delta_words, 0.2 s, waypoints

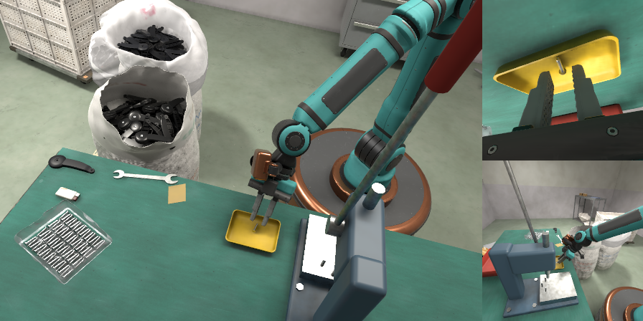R 134 813 553, -25 80 -55, 91 0 -42, 22. Camera 846, 8 73 68, 99 -11 0

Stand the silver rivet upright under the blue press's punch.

R left 1 down 6 near 1 tipaway 0
